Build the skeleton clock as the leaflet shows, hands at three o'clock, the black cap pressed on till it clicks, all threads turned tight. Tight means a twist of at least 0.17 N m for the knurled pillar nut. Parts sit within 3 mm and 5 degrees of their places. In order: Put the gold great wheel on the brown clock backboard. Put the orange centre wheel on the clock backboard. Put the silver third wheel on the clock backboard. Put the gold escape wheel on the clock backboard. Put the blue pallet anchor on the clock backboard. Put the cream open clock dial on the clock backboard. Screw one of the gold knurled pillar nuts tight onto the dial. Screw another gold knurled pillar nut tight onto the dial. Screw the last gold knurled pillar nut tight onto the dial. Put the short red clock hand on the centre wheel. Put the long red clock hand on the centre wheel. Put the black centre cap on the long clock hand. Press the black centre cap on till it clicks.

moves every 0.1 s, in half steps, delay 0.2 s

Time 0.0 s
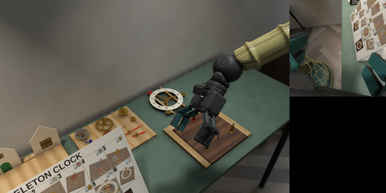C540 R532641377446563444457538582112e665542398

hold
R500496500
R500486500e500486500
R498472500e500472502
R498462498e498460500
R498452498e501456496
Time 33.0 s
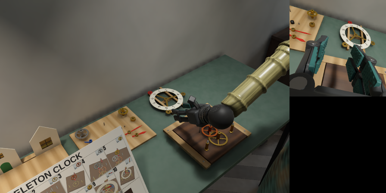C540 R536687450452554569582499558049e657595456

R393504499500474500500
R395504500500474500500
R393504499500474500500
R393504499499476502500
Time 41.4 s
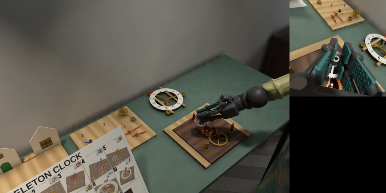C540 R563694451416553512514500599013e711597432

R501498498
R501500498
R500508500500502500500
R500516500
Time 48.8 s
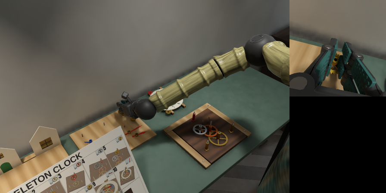C540 R473707483451553569581500558013e606617454

R519436494
R550448487
R583470478
R598482475
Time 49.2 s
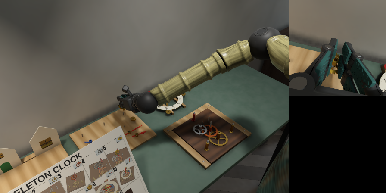C540 R475698483451553569581500558013e610610456

R603490474
R601492474500498500500
R601492474
R601492474
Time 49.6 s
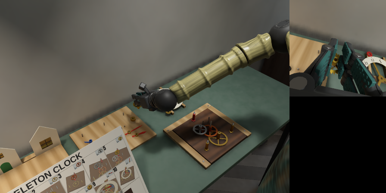C540 R493692478451553569581500558013e629606458

R601492474
R601492474
R602492472
R601492474
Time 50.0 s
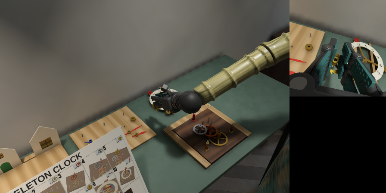C540 R517689472450553569581500559013e651604457

R601492474
R603492474
R601490474
R597492474
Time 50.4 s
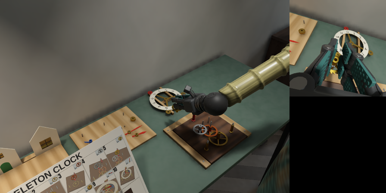C540 R540687466450553569581500559013e673602452

R588498476
R567516482
R542532488
R518536495
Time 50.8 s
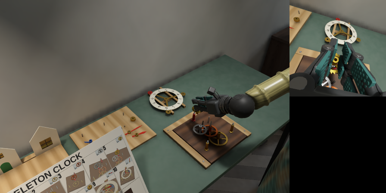C540 R561686461450553569581500559013e695601442

R504530499
R500518500
R498506499
hold
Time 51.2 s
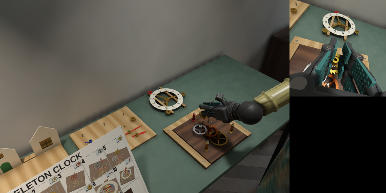C540 R567693459450553569581500559013e699603439

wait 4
R499498497
hold
R498498499
hold
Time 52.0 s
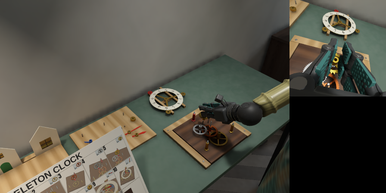C540 R567694459450553569581500559013e699604440

hold
R498508499
R497516501499500502500
R498522499
R500524500
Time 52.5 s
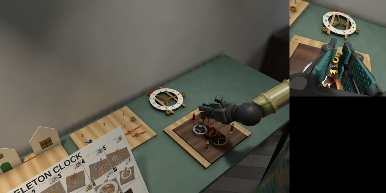C540 R567695459450553569581500559013e698604440

R500530500
R498536499e489524503
R498536499
R500528500
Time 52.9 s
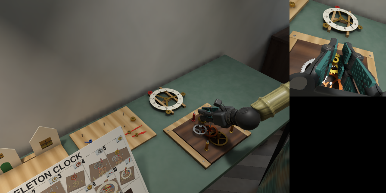C540 R567701459450553568581500559013e696606441

R498516499
hold
hold
R498502499500500500510
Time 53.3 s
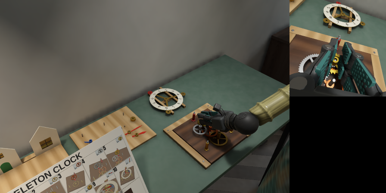C540 R567706459450553569581500559013e694610441

R500502500500500500509
hold
hold
R499496497
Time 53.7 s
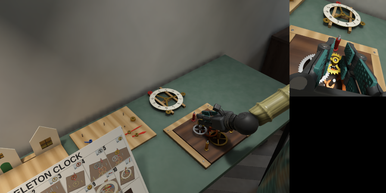C540 R567706460450553569581500559022e694610441

R499494497
R500482500
R500462500
R494436498500494500528
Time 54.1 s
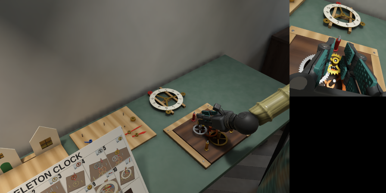C540 R567705459450553569581500559022e694610441

R487412496500482500500
R461422490500474500500
R426456482500472500500
R397486481500472500500
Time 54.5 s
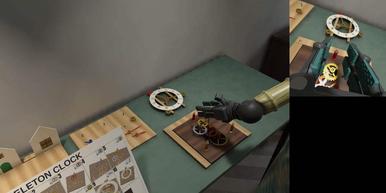C540 R565690459444553564576500566045e700603439

R387500480500472500500
R390502477500472500500
R392500476500472500500
R394500478500472500500
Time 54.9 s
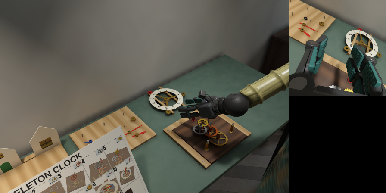C540 R542687455432553551560500580050e688600446

R392502478500472500500
R392504478500472500500
R392502478500472500500
R392502478500472500500
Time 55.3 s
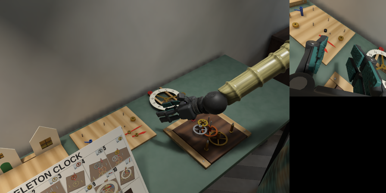C540 R522688451424553538544500590050e668598453

R392502478500472500500
R392502478500472500500
R393502480500472500500
R394502478500472500500
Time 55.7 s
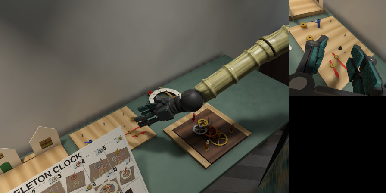C540 R497688446418553520524500597050e646596458

R392502478500472500500
R392504478500472500500
R394504478500472500500
R395504479500472500500
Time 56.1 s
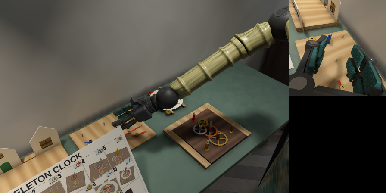C540 R473689441415553502503500600050e623595459

R397504481502474501500
R413514482502480501500
R437530486500486500500
R466540495
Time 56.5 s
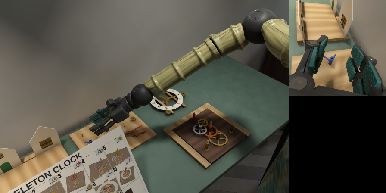C540 R447690436417553483480500598050e600595455

R487538500
R500526500
R502510501
hold
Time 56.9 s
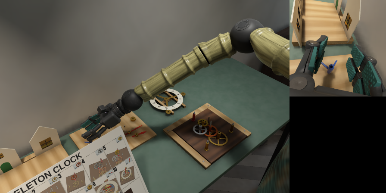C540 R441698434418553479475500597050e590602452

hold
R503512499500498500479
R503524499
R503528499
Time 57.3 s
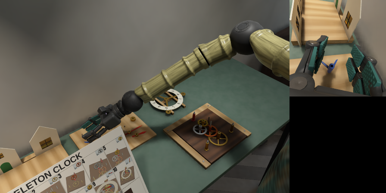C540 R441699434418553479475500597050e590603452

R501526498
R501522498
R500518500
R500512500
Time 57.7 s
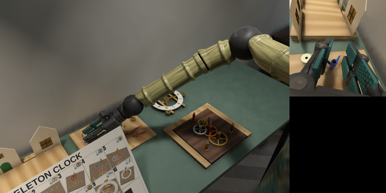C540 R441705434418553478475500597029e590608451

hold
hold
R501498498500500500478
hold
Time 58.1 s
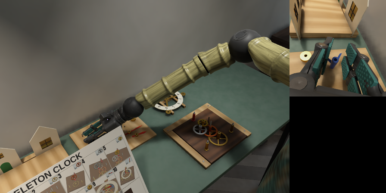C540 R442707434418553479475500597029e590611451

hold
hold
hold
hold
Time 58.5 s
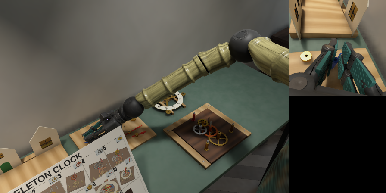C540 R442707434418553478475500597012e590611451

R498482499
R500462500
R510442501
R526434504
R557450512
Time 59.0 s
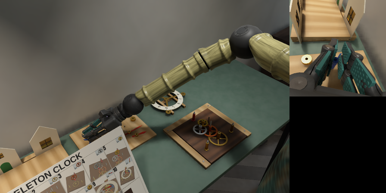C540 R442701434418553479475500597012e591607452

R588474520
R603488525500500500500
R605492526
R604492523
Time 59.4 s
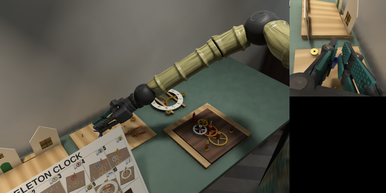C540 R456692438418553479475500597012e602597456

R602494523
R604494523e608496505
R605494526e607498501
R607494526e604494496
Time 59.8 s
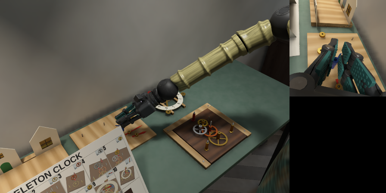C540 R479690443418553480476499597012e625594459

R605494526e604490490
R604496523
R604494523
R605492526
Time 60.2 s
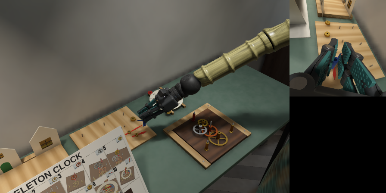C540 R503689449418553480476499597012e648592458

R605494526
R605496526500498500500
R604494523
R603494525
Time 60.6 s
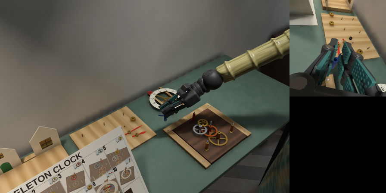C540 R526687454418553480476499597012e670590453

R603494527
R603496525
R604494523
R601494524e581504451
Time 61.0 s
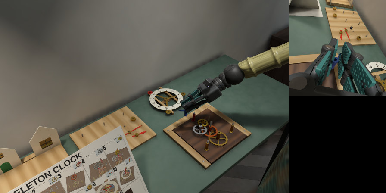C540 R549686460418553479475499597012e690588445

R594500522
R572518517
R546534513
R520538509498500499500
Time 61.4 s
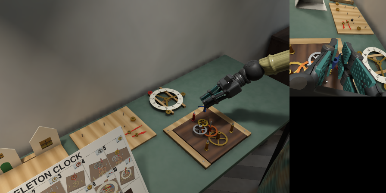C540 R568685464418553479475499597012e707588434

R506532502
R500518500
R501506498502500501500
hold
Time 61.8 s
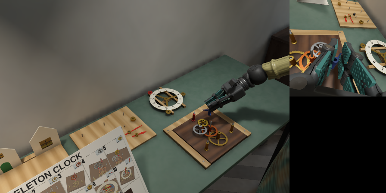C540 R575693466418553478475501597012e709591433

hold
hold
R498508499500498500500
R498516499498494499500
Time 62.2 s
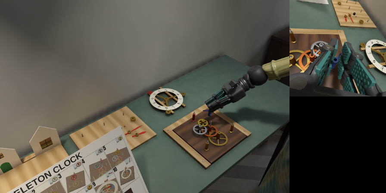C540 R575693466418553479475500597012e709592433

R498522499
R500522500
R503536499
R503550499
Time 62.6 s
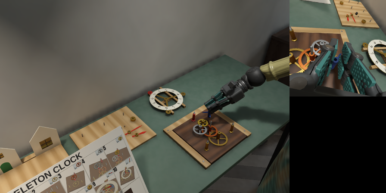C540 R575696466418552476472501596012e707593435

R504560501
R497552503
R497520501
hold
